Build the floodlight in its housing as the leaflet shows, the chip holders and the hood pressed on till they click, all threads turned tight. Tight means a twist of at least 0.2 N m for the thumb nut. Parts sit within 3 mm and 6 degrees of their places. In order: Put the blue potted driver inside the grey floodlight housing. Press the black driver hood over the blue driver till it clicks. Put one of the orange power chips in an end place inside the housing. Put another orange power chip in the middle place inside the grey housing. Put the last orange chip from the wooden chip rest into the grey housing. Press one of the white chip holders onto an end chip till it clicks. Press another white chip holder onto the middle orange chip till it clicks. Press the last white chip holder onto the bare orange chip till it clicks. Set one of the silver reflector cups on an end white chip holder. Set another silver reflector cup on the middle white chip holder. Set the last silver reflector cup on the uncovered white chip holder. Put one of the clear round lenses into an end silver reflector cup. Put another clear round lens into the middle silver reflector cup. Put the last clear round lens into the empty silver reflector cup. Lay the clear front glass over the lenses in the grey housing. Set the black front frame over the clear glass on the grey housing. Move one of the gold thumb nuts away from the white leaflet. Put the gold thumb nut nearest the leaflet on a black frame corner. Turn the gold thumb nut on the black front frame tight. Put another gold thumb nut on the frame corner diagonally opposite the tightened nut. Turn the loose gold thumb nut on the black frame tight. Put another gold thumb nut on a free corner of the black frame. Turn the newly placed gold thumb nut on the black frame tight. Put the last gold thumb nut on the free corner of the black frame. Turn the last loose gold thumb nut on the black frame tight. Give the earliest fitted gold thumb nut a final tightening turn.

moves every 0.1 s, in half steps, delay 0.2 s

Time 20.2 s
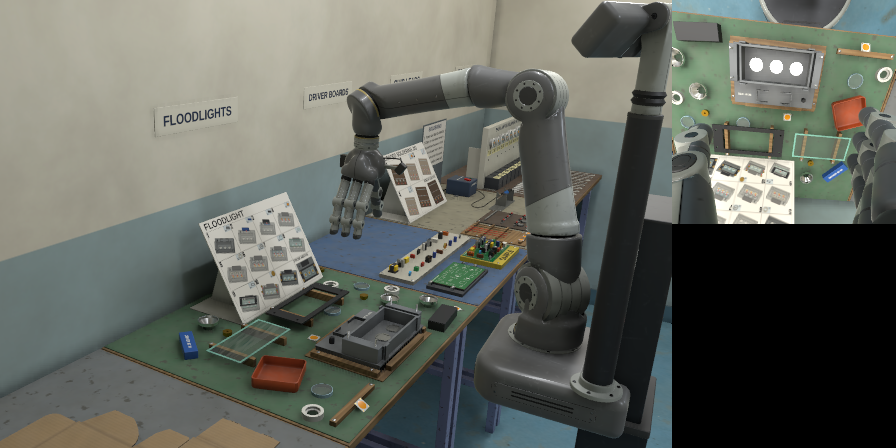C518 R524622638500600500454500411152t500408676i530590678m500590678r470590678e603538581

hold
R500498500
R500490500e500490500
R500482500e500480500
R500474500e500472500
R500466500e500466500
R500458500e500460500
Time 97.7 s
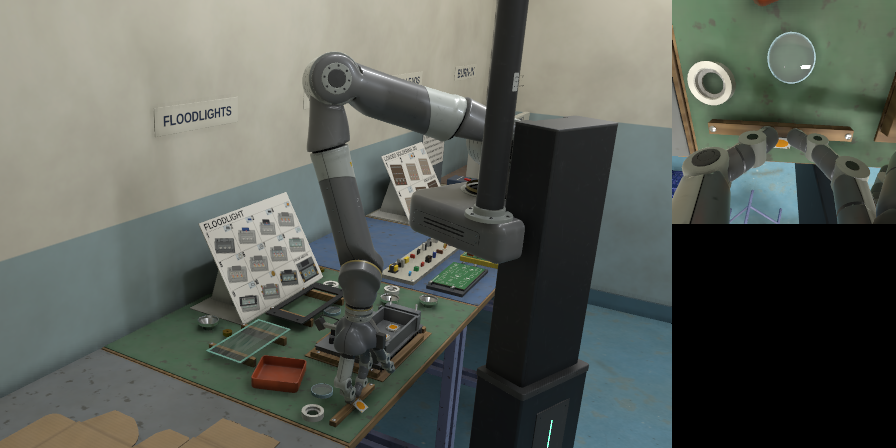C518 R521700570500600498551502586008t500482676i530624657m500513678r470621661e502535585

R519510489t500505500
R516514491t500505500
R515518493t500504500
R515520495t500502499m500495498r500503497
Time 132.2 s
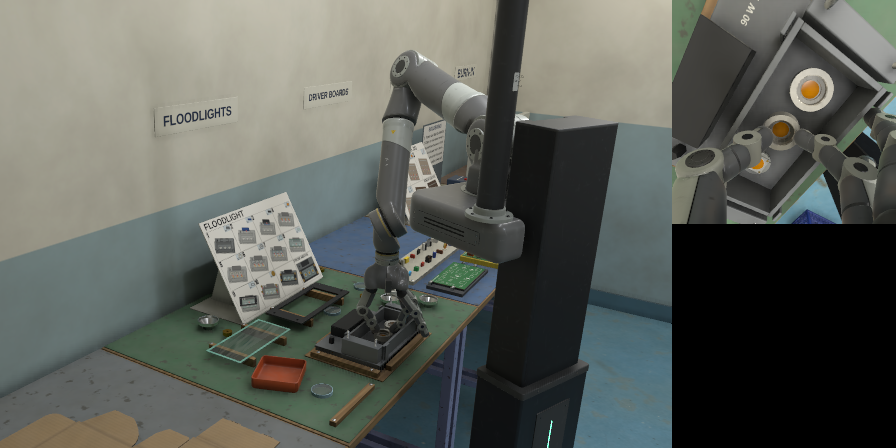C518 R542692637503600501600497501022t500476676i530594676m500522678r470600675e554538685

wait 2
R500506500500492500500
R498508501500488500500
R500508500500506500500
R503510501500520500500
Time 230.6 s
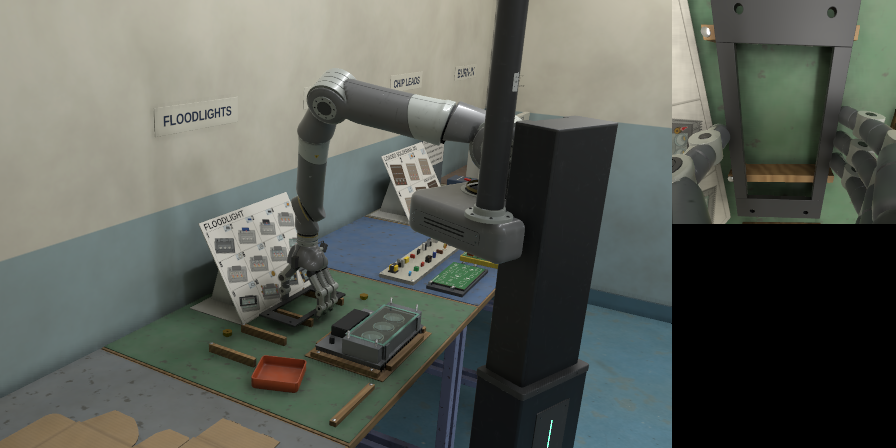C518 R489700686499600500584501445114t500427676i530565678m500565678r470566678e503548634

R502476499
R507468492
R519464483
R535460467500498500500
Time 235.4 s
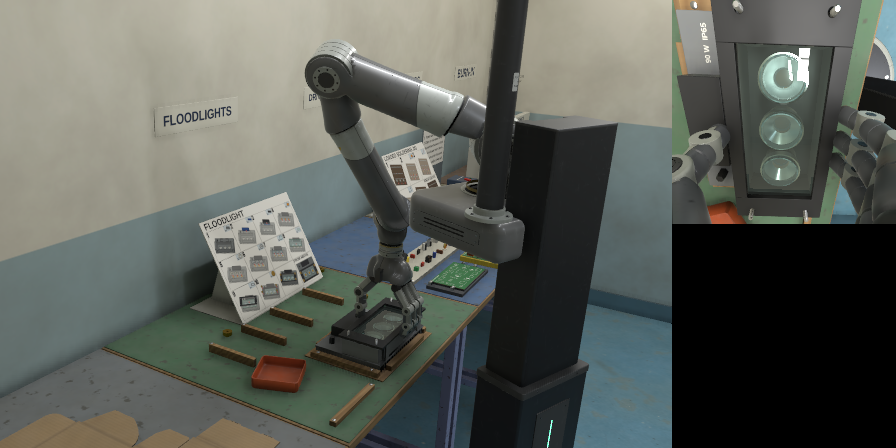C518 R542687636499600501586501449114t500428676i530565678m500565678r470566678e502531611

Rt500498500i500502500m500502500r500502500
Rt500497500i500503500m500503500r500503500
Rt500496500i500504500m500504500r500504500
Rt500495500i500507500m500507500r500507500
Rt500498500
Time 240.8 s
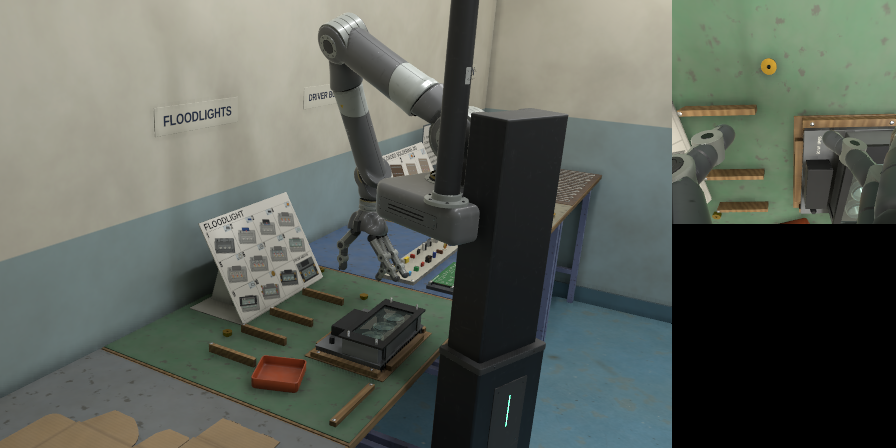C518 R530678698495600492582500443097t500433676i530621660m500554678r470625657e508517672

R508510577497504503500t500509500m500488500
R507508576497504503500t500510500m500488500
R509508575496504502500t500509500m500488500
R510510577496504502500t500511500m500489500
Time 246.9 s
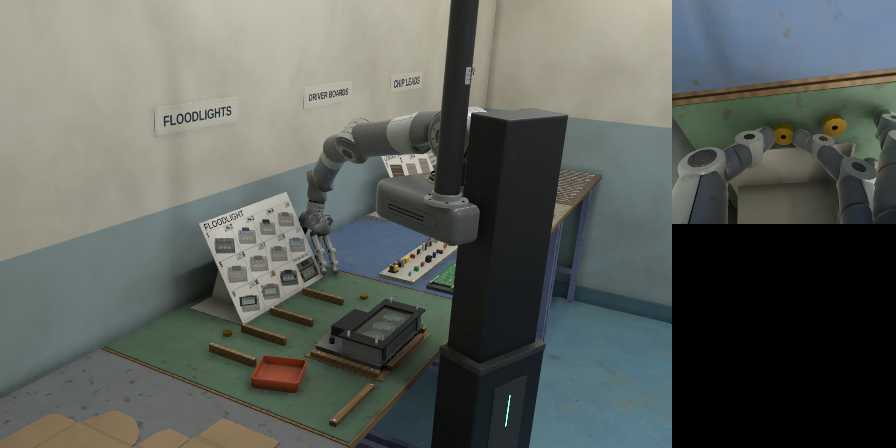C518 R486702770486598484576500435018t500478676i530602673m500519678r470604672e521585700

R503452507r500497501
R503444507r500496501
R517440494e475436487
R536442477r500497501e464416479
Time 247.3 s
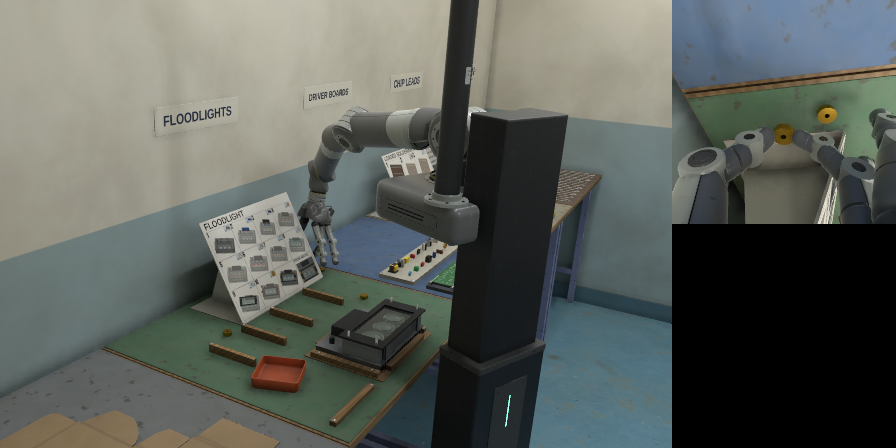C518 R487693772486598484576500435018t500478676i530600675m500519678r470598675e519578700

R548450461
R560470443
R566488431
R569508423
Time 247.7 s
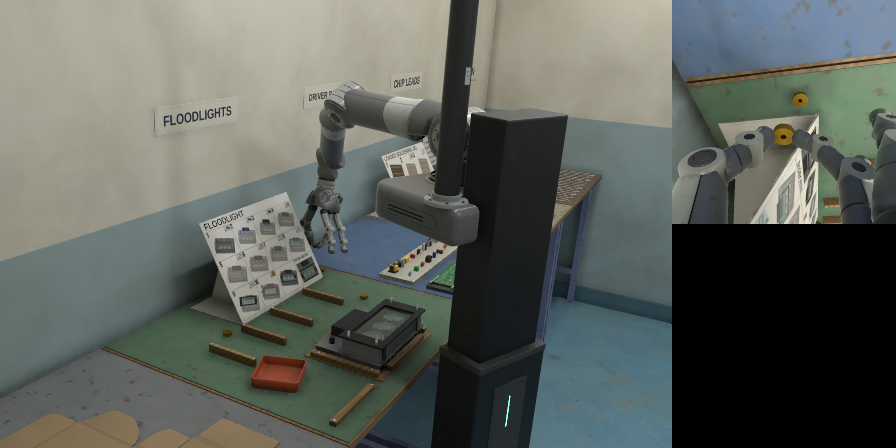C518 R495681766486598484576501435018t500478676i530600675m500519678r470595676e513561696

R571528418
R565550416
R557560422
R544558437e496514500
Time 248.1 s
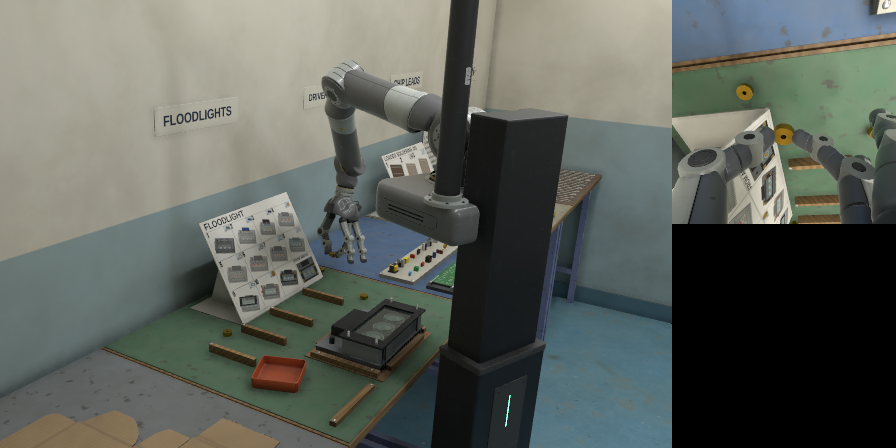C518 R510685749486598484576501435018t500478676i530600675m500519678r470595676e511547692

R533552450e496520502
R520540467
R513528479
R507520490
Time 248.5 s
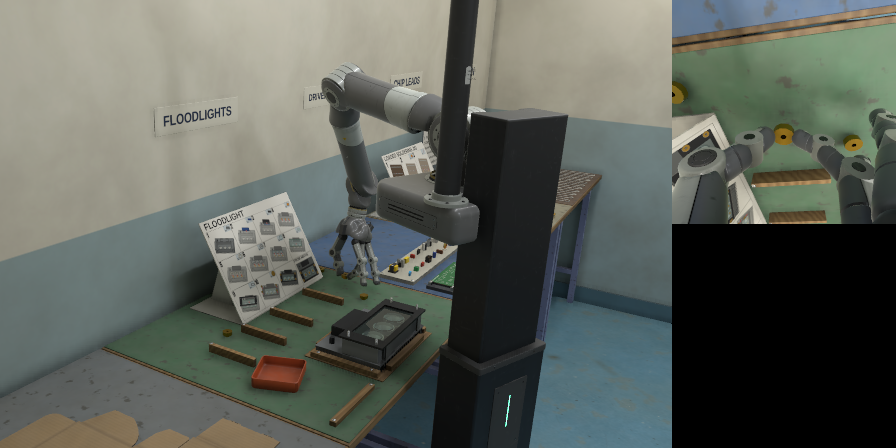C518 R519697735486598484576500435018t500478676i530600675m500519678r470595676e511548692

R503520497
R500516500
R500508500
R498502501
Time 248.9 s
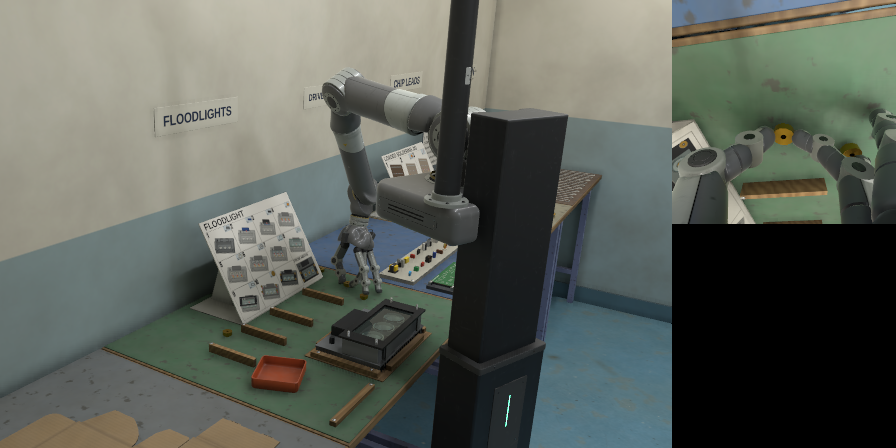C518 R520702733486598483576500435018t500478676i530600675m500519678r470595676e511552693

hold
hold
hold
Rt500506498m500491497
Rt500499500m500499500r500499500
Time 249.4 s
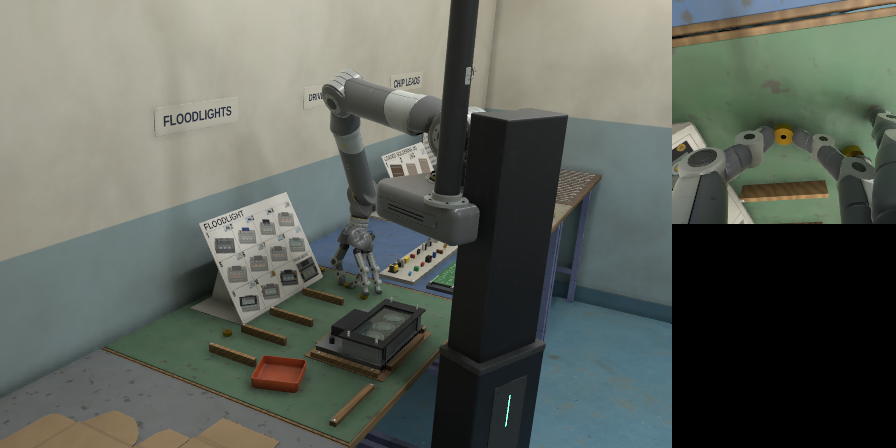C518 R520703734486598483576499435018t500478676i530600675m500519678r470595676e511553693

Rt500498500m500501500r500499500
Rt500497500m500502500r500500501
R500502500t500496500m500503500r500500501
Rt500493500i500507496m500507500r500506497
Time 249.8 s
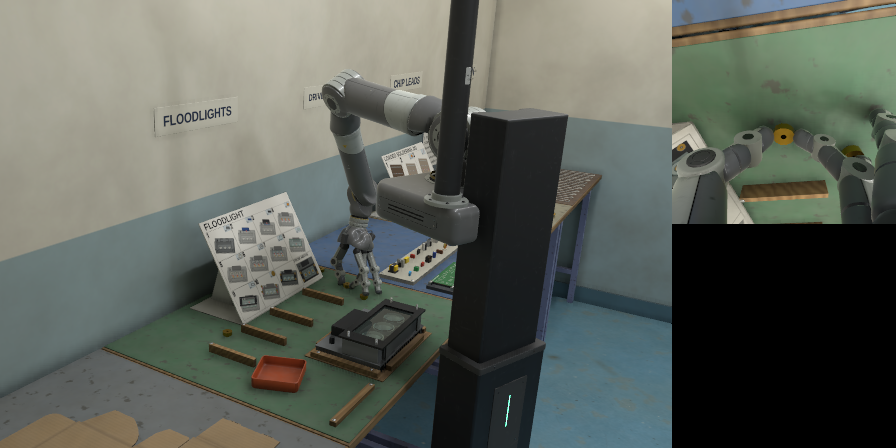C518 R520703734486598483576500435021t500476676i530600675m500521678r470595675e511553693

Rt500493500i500514491r500510495
Rt500493500i500519487r500525484
Rt500494500i500517487r500519487
Ri500512490r500516488
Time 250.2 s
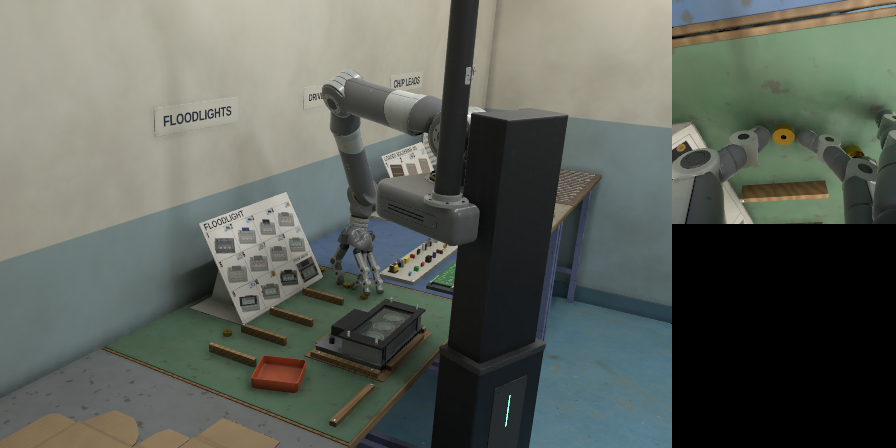C518 R520703734486598483576500435032t500471676i530608670m500527678r470603672e511553693

R500496500i500508494r500508493
R500490500r500506495
R500482500t500501500m500498499
R500472500t500506499i500497503m500491497r500498502
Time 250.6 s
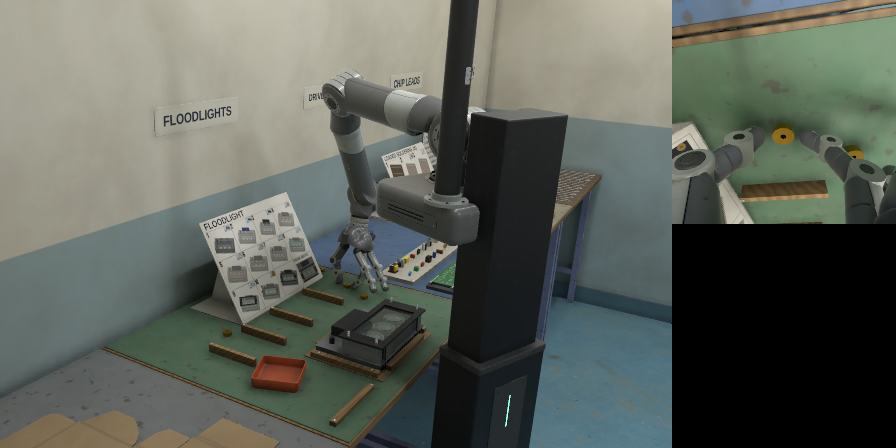C518 R520702734486598484576500435038t500467676i530623658m500528678r470622659e511553693

R496466506504502498500t500501500i500500499m500498499r500501500
R487464519506506495500t500505499i500498501m500494498r500498502
R471466539506510493500t500500501i500501498m500505502r500502498
R456474559506512493500i500505496r500501499
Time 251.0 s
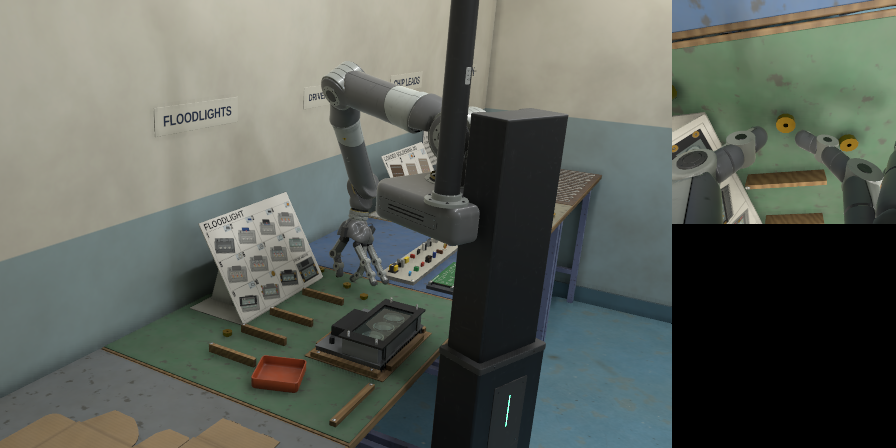C518 R520696735487598486575501434030t500469675i530622659m500523676r470623658e511548692

R447482576507516492500i500505496
R442490585509520491500i500505496
R441494579509520491500i500504497
R451496566507518492500m500501500
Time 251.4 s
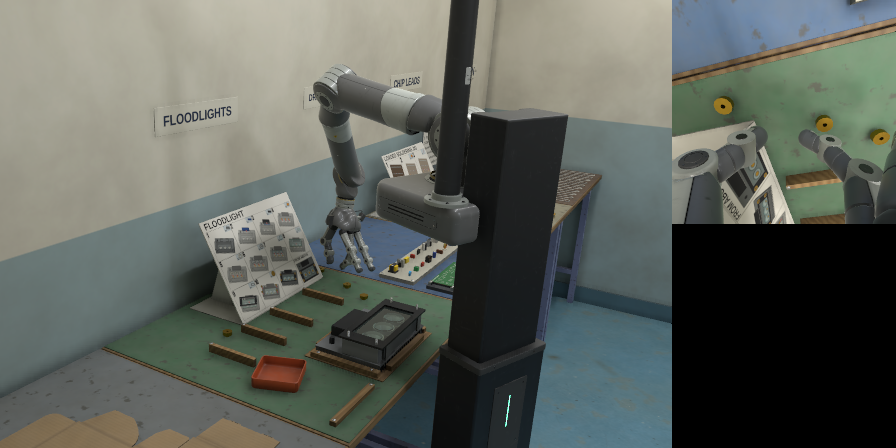C518 R510691749491599492568500426034t500469676i530622659m500527678r470625657e506549687

R461498550507514492500
R473498534507510492500i500501499
R484498518506504493500
hold
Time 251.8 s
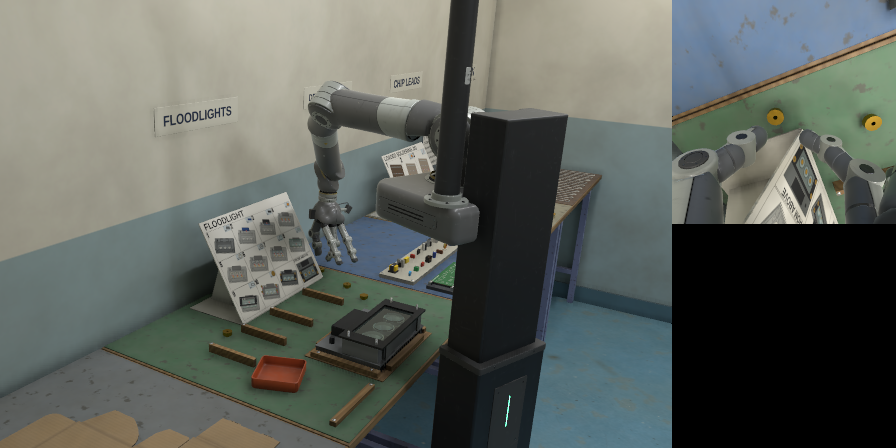C518 R500690762498600497558499419035t500469676i530625657m500528678r470625657e503560685

hold
R501498502503500501500
hold
hold
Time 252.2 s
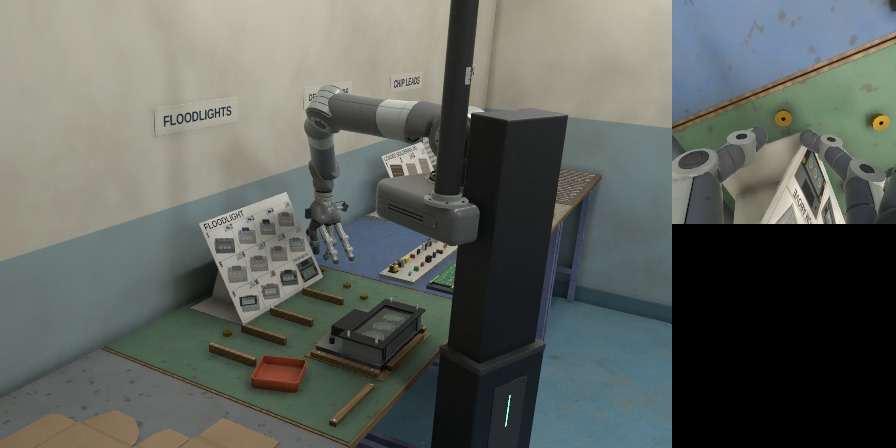C518 R499690764500600499557499418035t500469676i530625657m500528678r470625657e501563684

R502516499
R502532499
R500542500
R498542501
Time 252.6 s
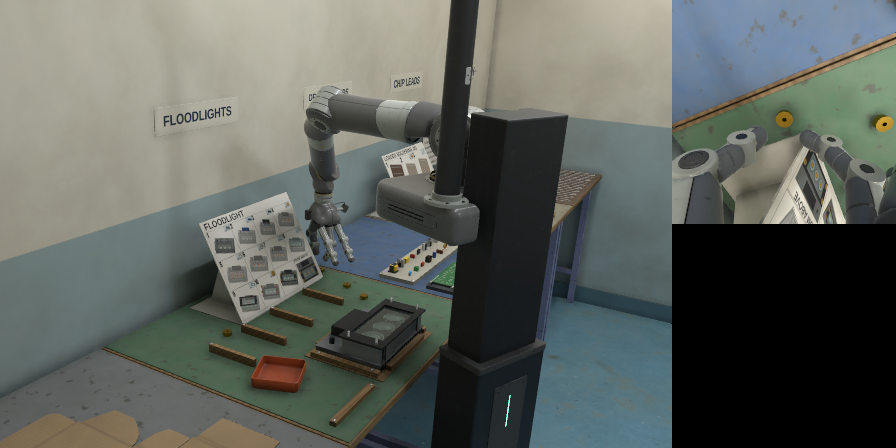C518 R499692764500600500557500418035t500469676i530625657m500528678r470625657e501563684

R500536500
R502528499
R500520500
R500514500
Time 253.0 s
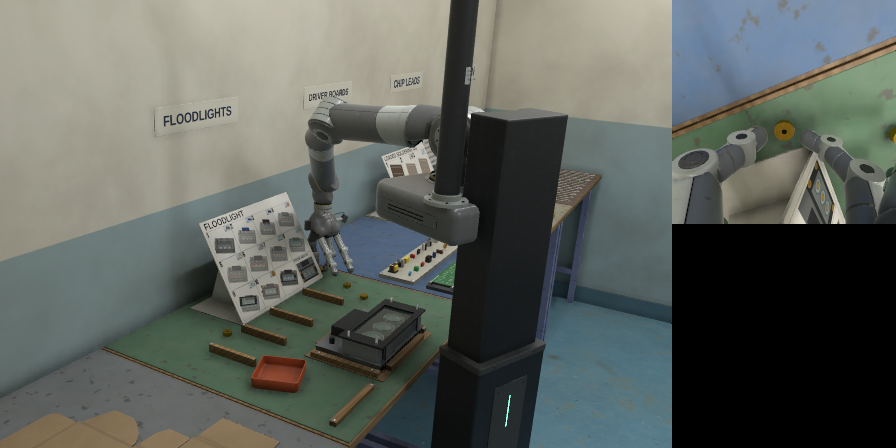C518 R498700764500600500557500418035t500469676i530625657m500528678r470625657e503570686

R500506500
hold
hold
Rt500505500m500495500
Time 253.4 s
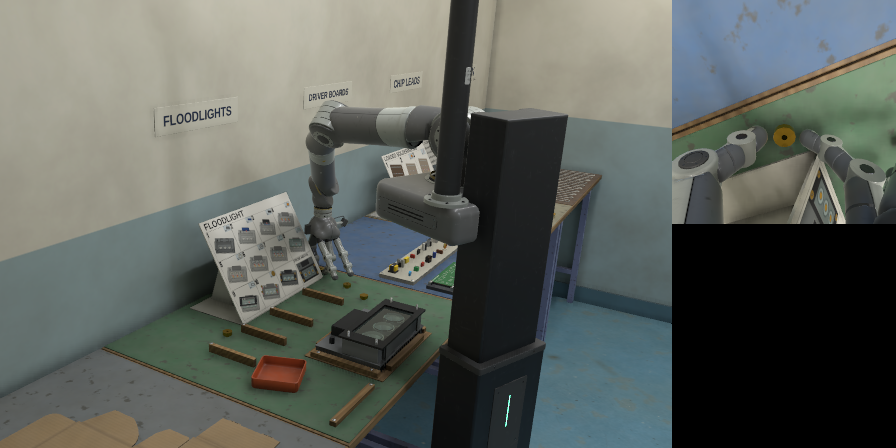C518 R499703764500600500557500418035t500469676i530625657m500528678r470625657e503573686

Rt500506500
Rm500495500
Rt500506500m500494500
Rt500506500m500495500
Rt500506500m500494500
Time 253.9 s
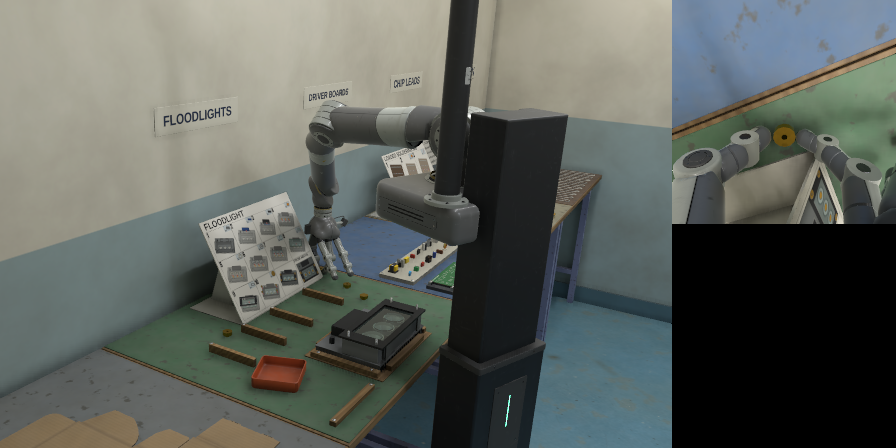C518 R498703764500600500557500418027t500474676i530625657m500524678r470625657e503572686

Rt500503499i500499501m500496498
Rt500506497i500495505m500489495r500495504
Rt500510496i500493506m500482493r500493506
Rt500511495i500493506m500482493r500493506
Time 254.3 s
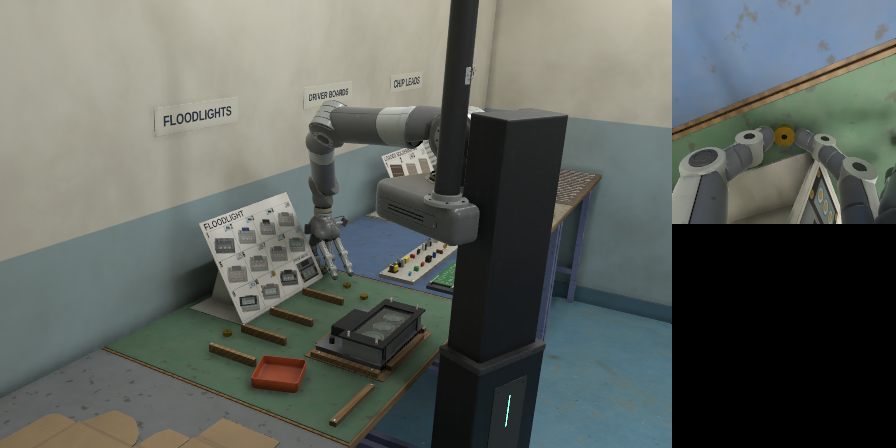C518 R498703764500600500557500418021t500477677i530625657m500522679r470625657e503572686

Rt500512496i500492506r500492506
Ri500492506m500483494r500492506
Ri500492506r500492506
Ri500492505r500492505
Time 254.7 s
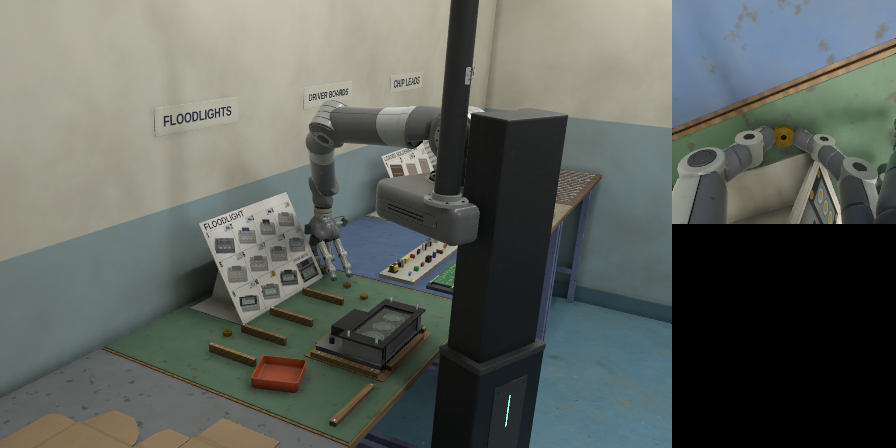C518 R498703764500600500557500418019t500478676i530617663m500520678r470617663e503572686

Ri500492505r500492505
R500498500i500493505r500492505
R500488500i500492504r500492505
R500476500i500495503r500492504
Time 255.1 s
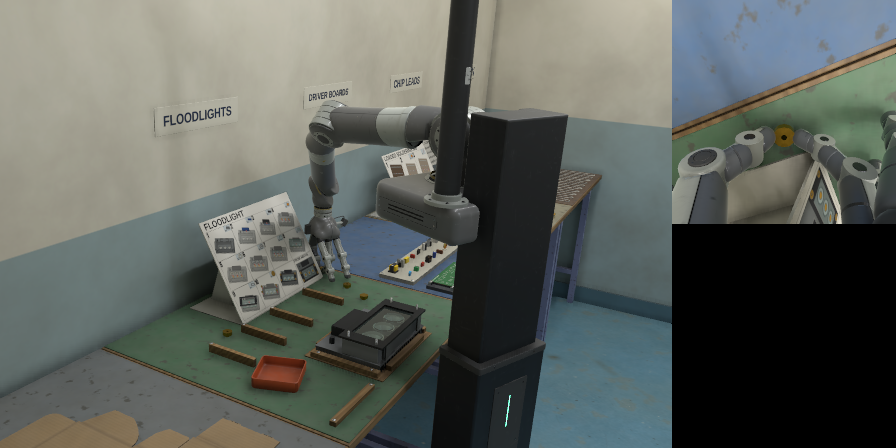C518 R498703764500600500557500418019t500478676i530607670m500520678r470607670e503572686

R501464497i500500499
R503456492i500498501
R504440485r500496501
R505426476499498498500i500495502r500497501e479438472
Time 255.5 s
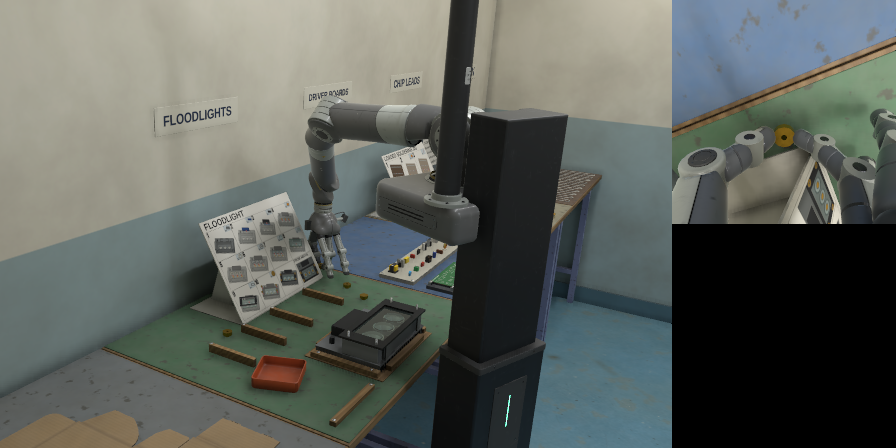C518 R499698764500600500557500418019t500478676i530601674m500520678r470598675e502568685

R506418464499488498500e479424463
R505416452499476498500e485410461
R505418443497460499500i500497501e492404458
R506424434497446499500
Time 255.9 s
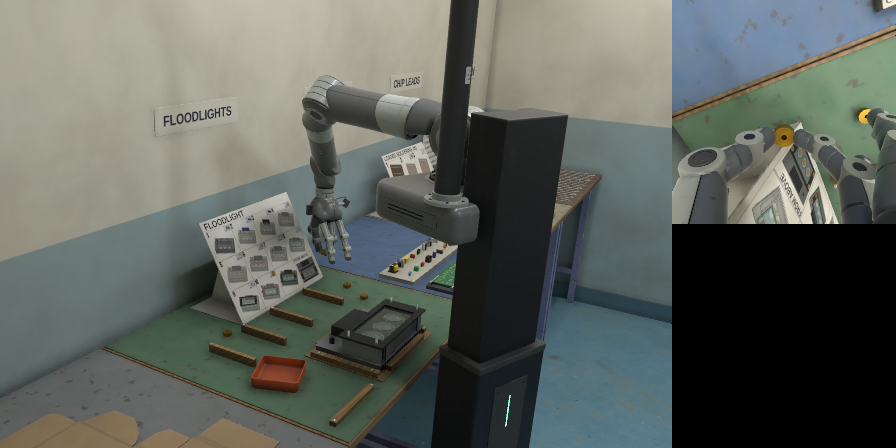C518 R500683758500600501560501420019t500478676i530597675m500520678r470595676e498554679

R504432426497434499500
R502436420499426498500
R502444416499424498500
R502450411497424499500
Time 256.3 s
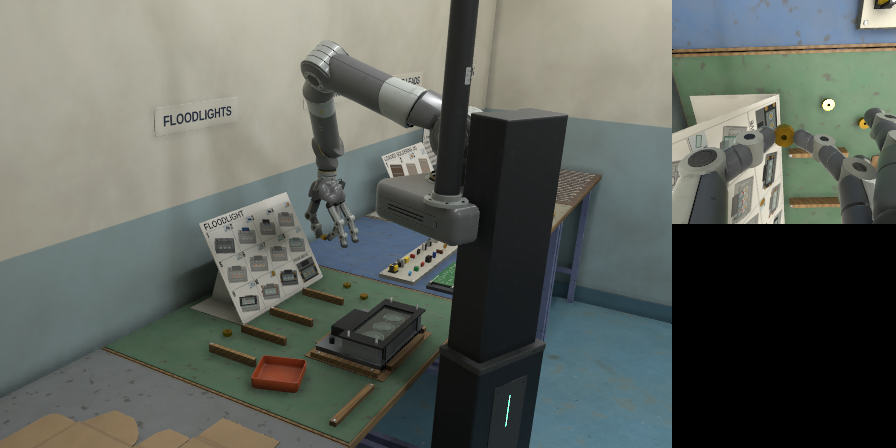C518 R501666744500600500586500449019t500478676i530595676m500520678r470595676e498532670

R501456410497422499500
R500462408497422499500
R499468404499424498500
R495474401499424498500
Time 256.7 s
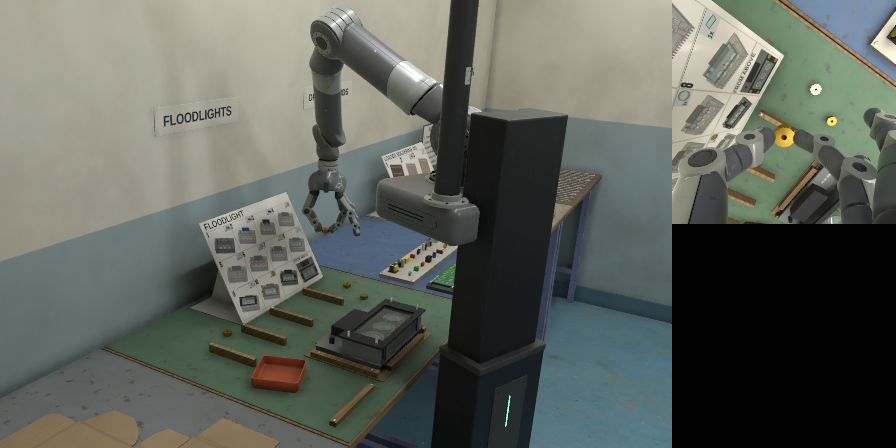C518 R501655725500600501600500504019t500478676i530595676m500520678r470595676e505511660

R495482401497424499500
R495490401497424499500
R495496401497424499500
R493502400498424501500
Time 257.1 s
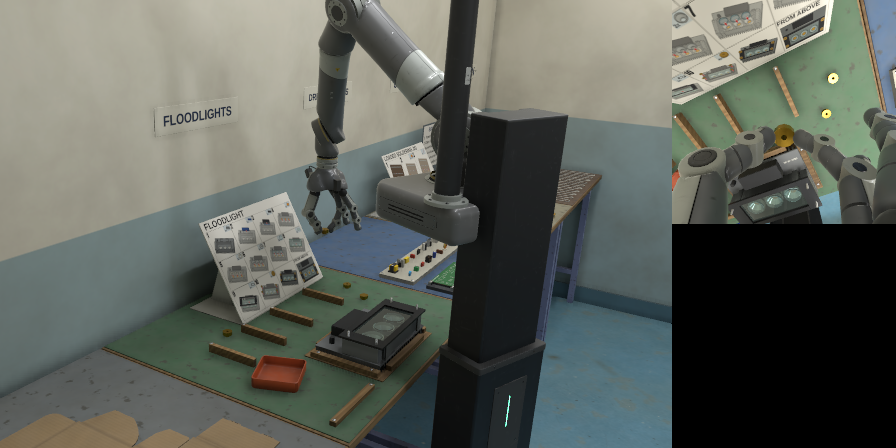C518 R501649704500600500580500560019t500478676i530595676m500520678r470595676e513497651

R491512401498426501500
R488520405499426498500
R485530408499424498500
R484540411498424501500
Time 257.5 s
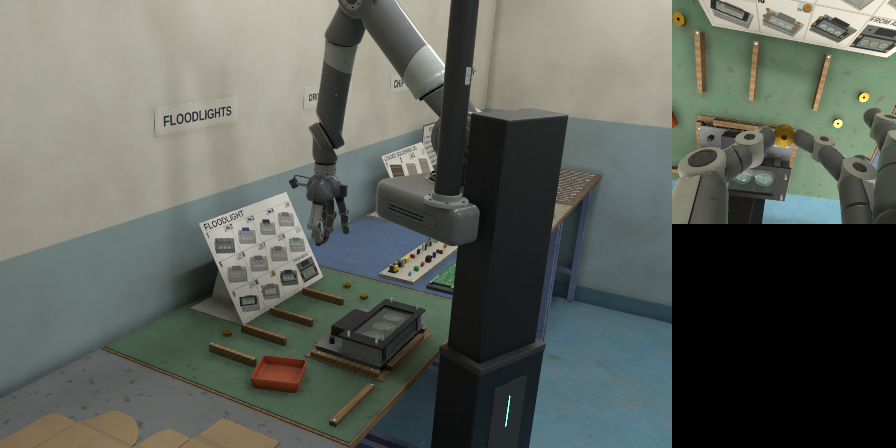C518 R499650682500600500534500594019t500478676i530595676m500520678r470595676e519490646

R485550417498426501500
R482556425498428501500
R480556441498436501500
R483550457498446501500
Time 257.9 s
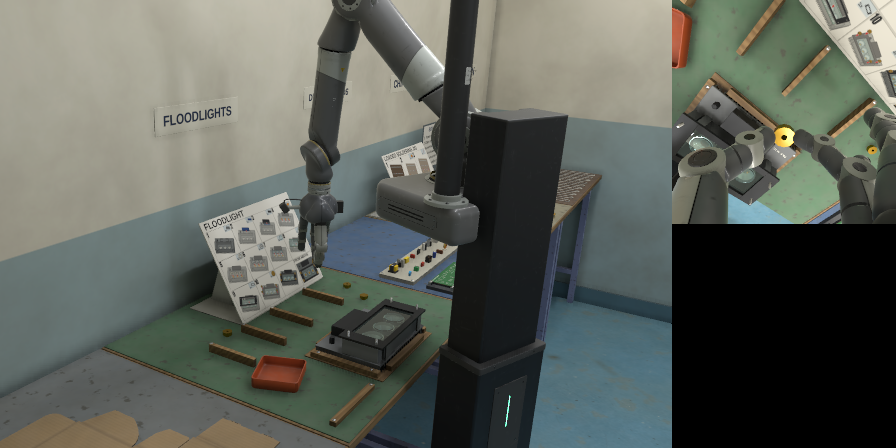C518 R496658662500600500476500597019t500478676i530595676m500520678r470595676e514494645

R490536474498460501500
R495524485500474500500
R498512495501488502500
hold
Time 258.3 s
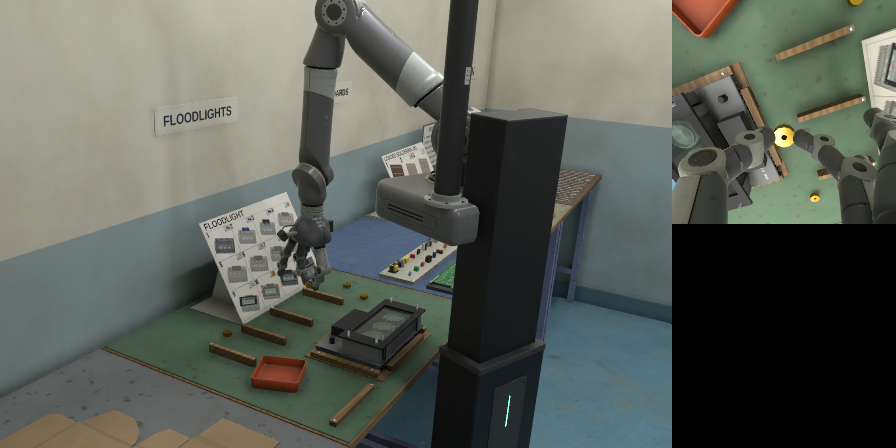C518 R493669652501600500438501578019t500478676i530594676m500520678r470595676e506502646

hold
hold
hold
B499500500
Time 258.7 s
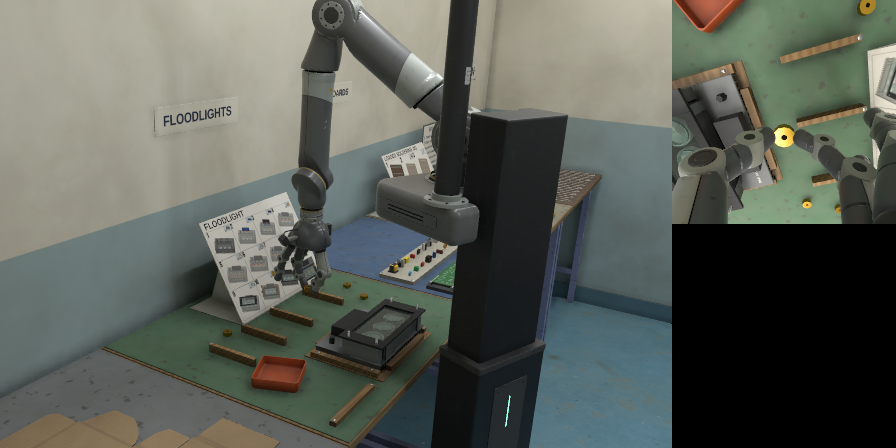C518 R492671651500600500434500575019t500478676i530594676m500520678r470595676e505504646

B492500500
B479500500
R503498497500500500500 B464500500
B452500500
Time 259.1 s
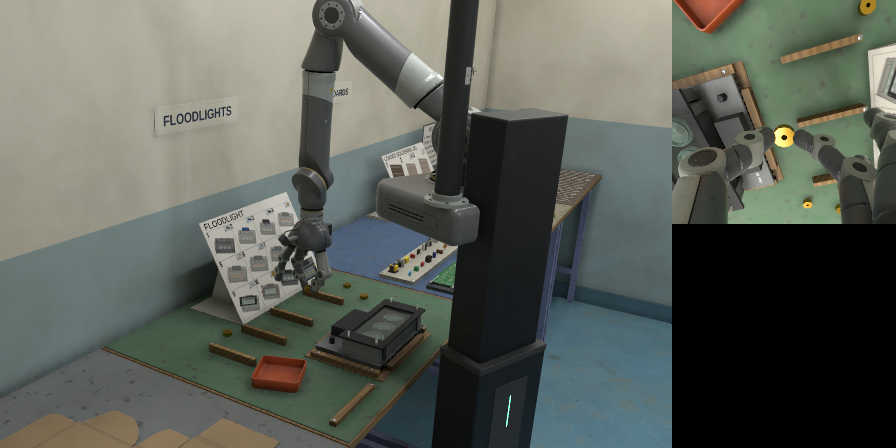C518 R493671651500600500434500575019t500478676i530594676m500520678r470595676e505504645

B445500500
B443500500
B445500500
B452500500
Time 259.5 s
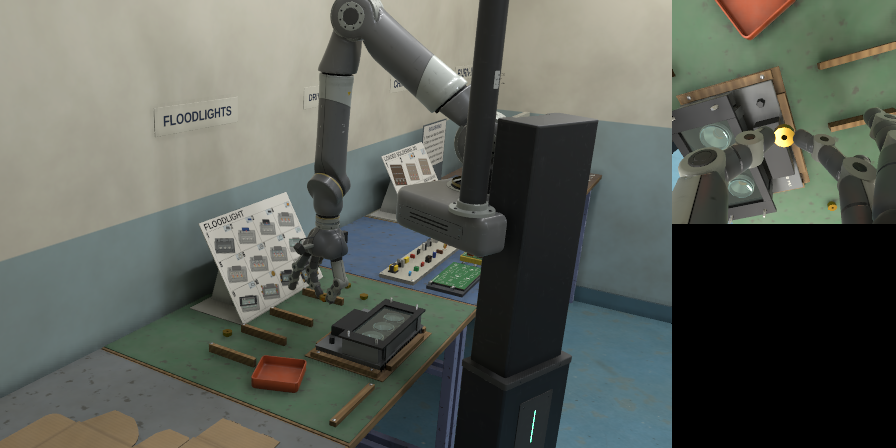C518 R504671634500600500434500575019t500478676i530594676m500520678r470595676e517504629

B463500500
B477500500
hold
hold
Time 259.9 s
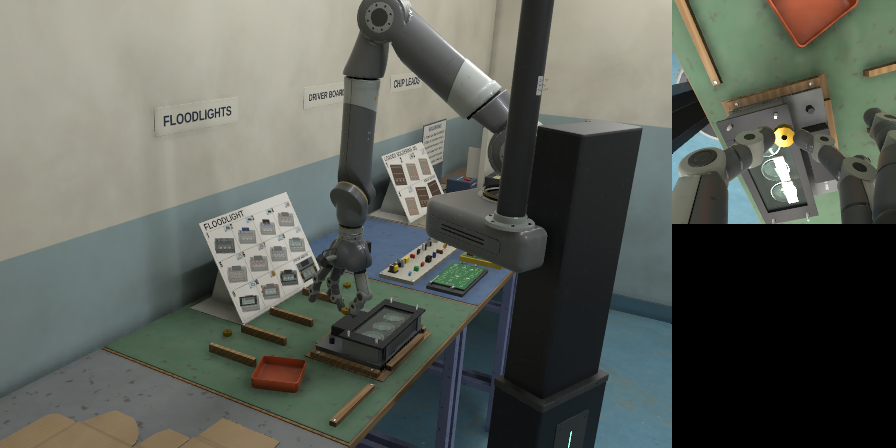C518 R517671617500600500434500575019t500478676i530594676m500520678r470595676e529504612

hold
hold
hold
hold
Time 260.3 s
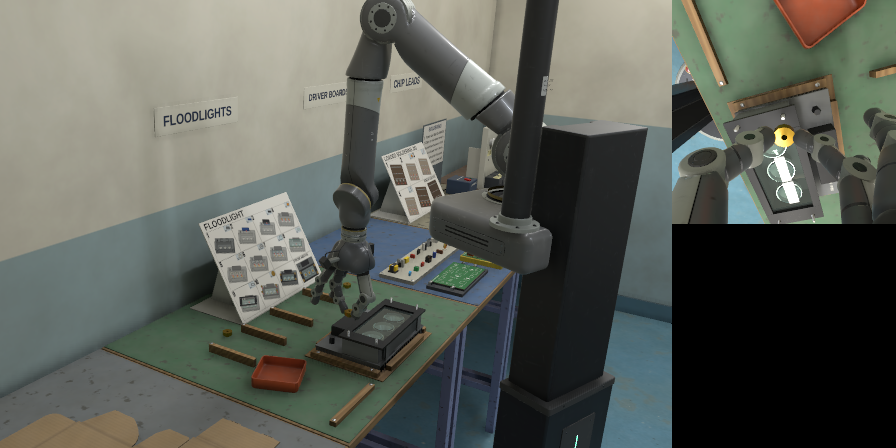C518 R518671616500600500434500575019t500478676i530594676m500520678r470595676e530504611

hold
R498516501
R499530498
R499536498
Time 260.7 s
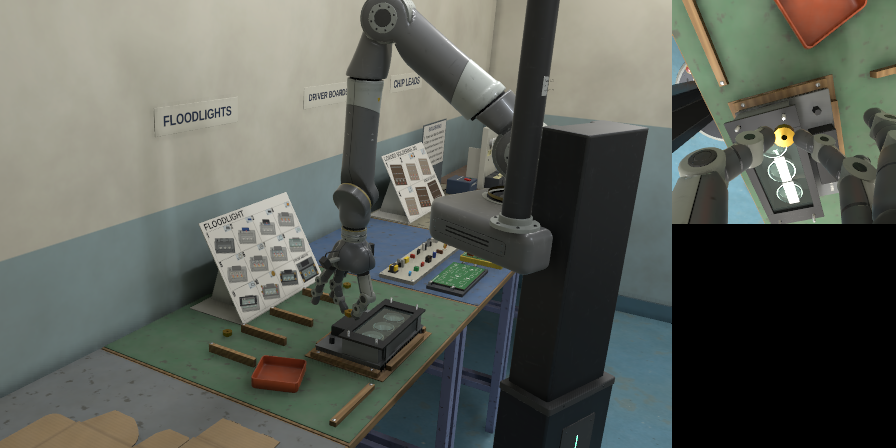C518 R518671616500600500434500575019t500478676i530594676m500520678r470595676e530504611

R498532501
R501522502
R502514499
hold
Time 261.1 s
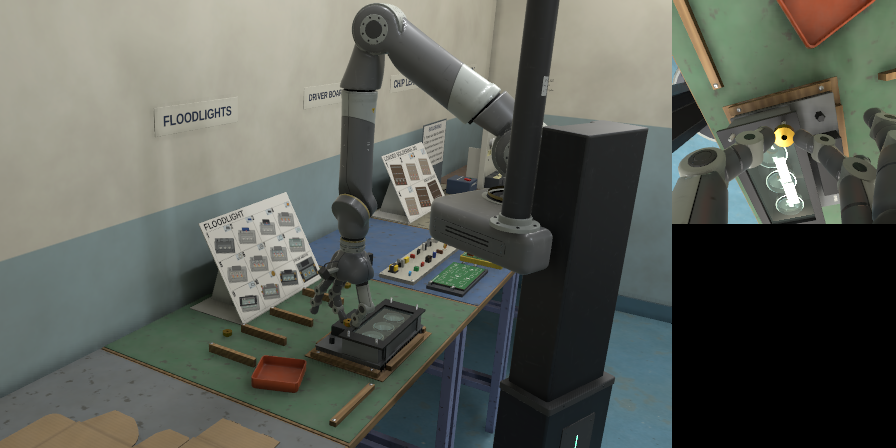C518 R518678616500600500434500575019t500478676i530594676m500520678r470595676e526510613

hold
R500500500
hold
hold
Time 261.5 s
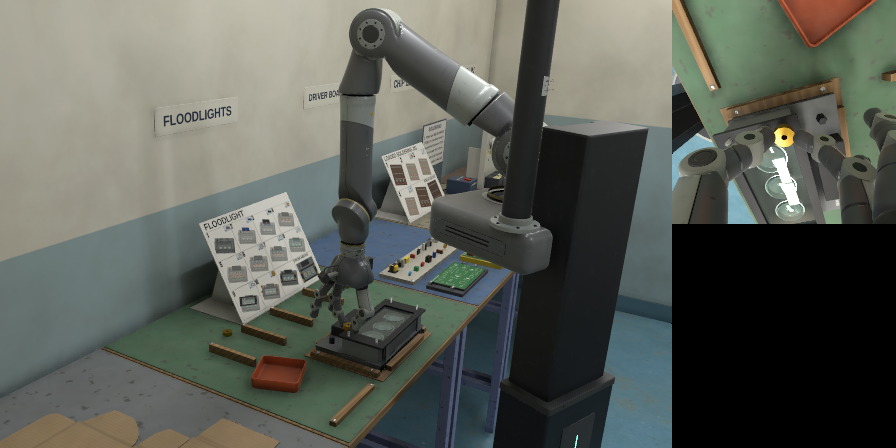C518 R518680616500600500434500575019t500478676i530594676m500520678r470595676e525512614

R502502499
R502506499
R502510499
R500510500
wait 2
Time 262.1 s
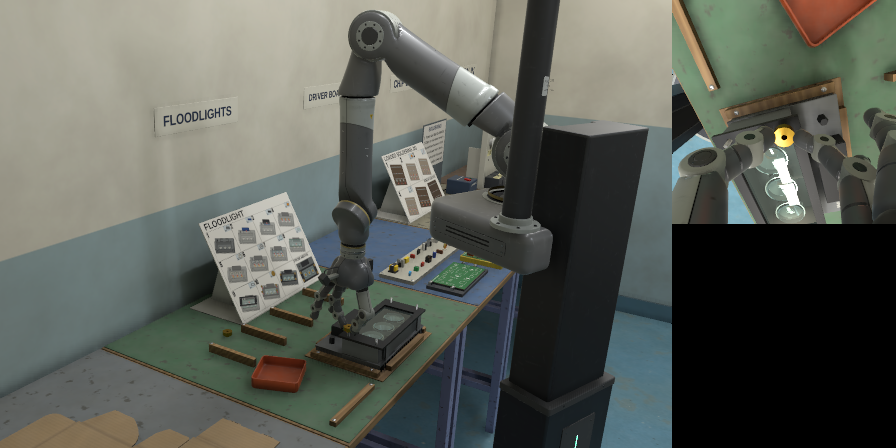C518 R518681616500600500434500575019t500478676i530594676m500520678r470595676e525513615

hold
R501502502t500516493i500501500m500475489r500501500
R501506502t500513495m500479492
Rt500504499i500501500m500493498r500499500
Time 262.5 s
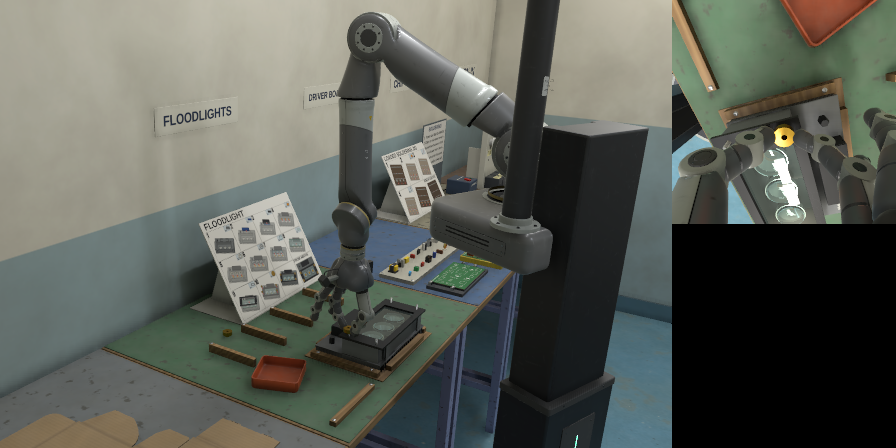C518 R518682616500600500434500575019t500478676i530594676m500520678r470595676e524514615

Rt500499500i500499500m500501500r500499500
Rt500498500m500503500
R500500500t500497500m500504500
Rt500497500
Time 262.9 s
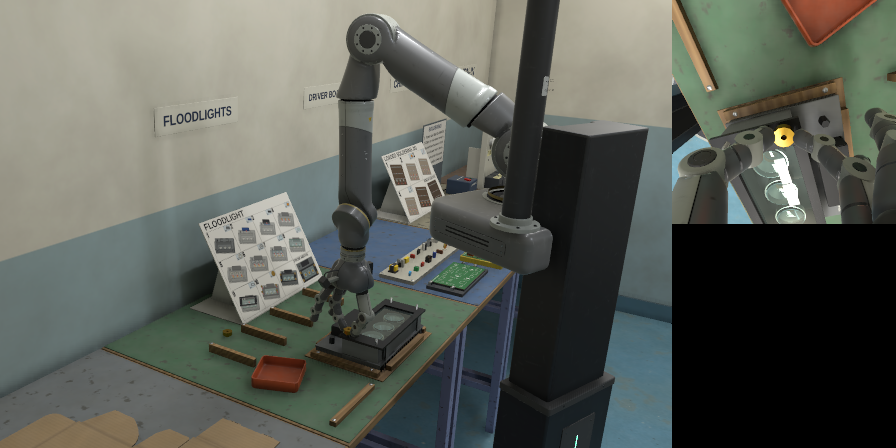C518 R518683616500600500434500575020t500477676i530595676m500520678r470594676e524515615

hold
Ri500504498r500504498
R500498500t500499500i500517491r500515493
R498488501i500520489r500517491
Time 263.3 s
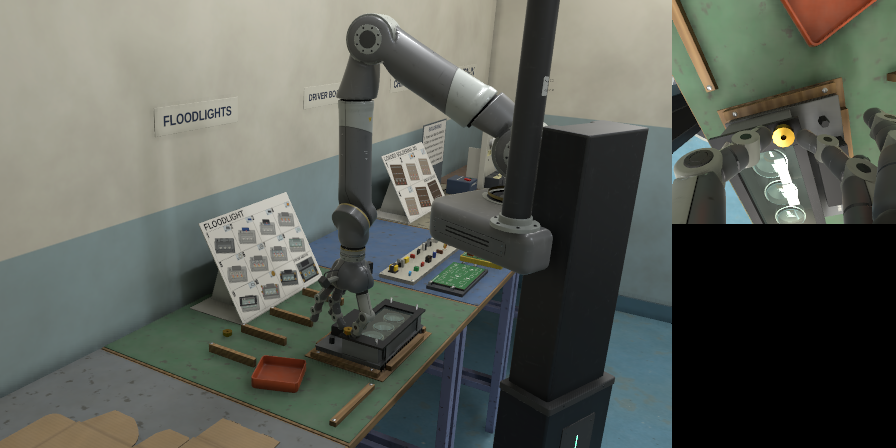C518 R518683616500600500434500575027t500474676i530594676m500524678r470594676e524515615

R496480502500492500500t500505500i500526483m500496500r500526483
R496486502500454500500m500495500
R500496500500416500500t500505500m500495500
R499502498502400499500t500503499i500503497m500495499r500504497
